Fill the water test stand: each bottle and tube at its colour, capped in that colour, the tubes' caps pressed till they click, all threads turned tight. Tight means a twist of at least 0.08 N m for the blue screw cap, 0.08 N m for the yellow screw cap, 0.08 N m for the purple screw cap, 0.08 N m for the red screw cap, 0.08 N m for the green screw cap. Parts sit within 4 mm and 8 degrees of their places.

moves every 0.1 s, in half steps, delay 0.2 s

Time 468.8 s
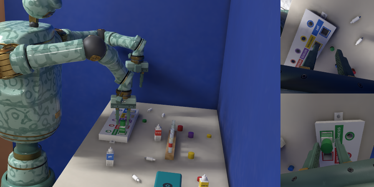C519 R490665638501600500400501494035e462569585 L501642706500600500598500518040e449589757

R497500499498468501500
R497502499498434501500
R497502499500408500500
R499500498500394500500
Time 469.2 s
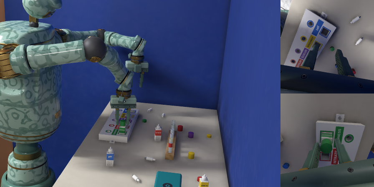C519 R490665638501600499403501477035e462570585 L501642706500600500598500518040e449589757

R500498500500384500500
R500498500501384502500
R500500500500386500500
R500500500500384500500e502528486
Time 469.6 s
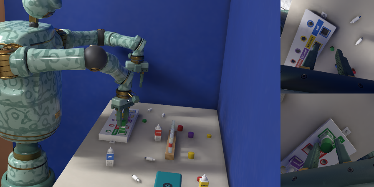C519 R490665638501600499451500413035e463577580 L501642706500600500598500518040e449589757

R498500501500384500500
R500500500500382500500
R500500500500384500500
R499498498500386500500
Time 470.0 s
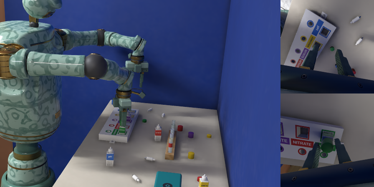C519 R490665638501600499538499407035e464584576 L501642706500600500598500518040e449590757

R499498498500384500500
R498500501500384500500
R498500501500384500500e498522496
R500500500500382500500
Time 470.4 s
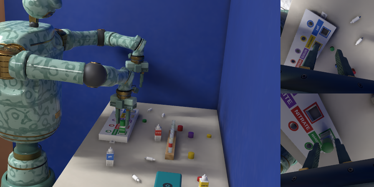C519 R490665638501600499596499470035e464591573 L501642706500600500598500518040e449590757

R500500500500384500500
R500498500500384500500
R500498500502384499500
R500500500502386499500
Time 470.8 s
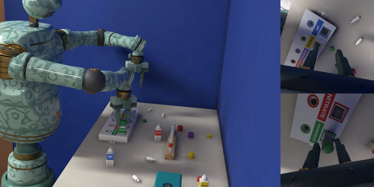C519 R490665638500600499583500556035e463597573 L501642706500600500598500518040e449590757

R498500501500386500500
R500500500499384498500
R500500500499384498500
R499498498500384500500
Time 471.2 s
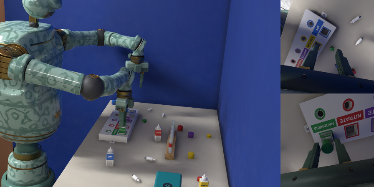C519 R490665638500600499508501600035e462603572 L501642706500600500598500518040e449590757

R497498499500386500500
R498500501500386500500
R498500501500386500500
R500500500500386500500
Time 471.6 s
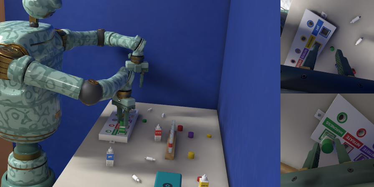C519 R490665638501600499427501569035e461607572 L501642706500600500598500518040e449590757

R500498500500400500500
R498498501500418500500
R500500500500444500500e484538508
R499500498500476500500
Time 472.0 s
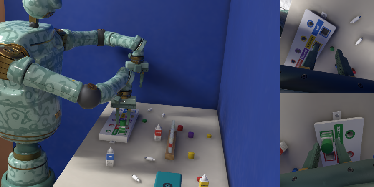C519 R490665638500600499400500495035e459612573 L501642706500600500598500518040e449590757

hold
hold
hold
hold
R500500500500500500465
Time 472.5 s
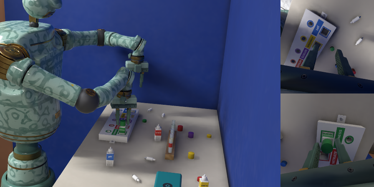C519 R490665638500600499403500478035e457617574 L501642706500600500598500518040e449590757

hold
hold
hold
R500500500500504500500
R500500500500522500500
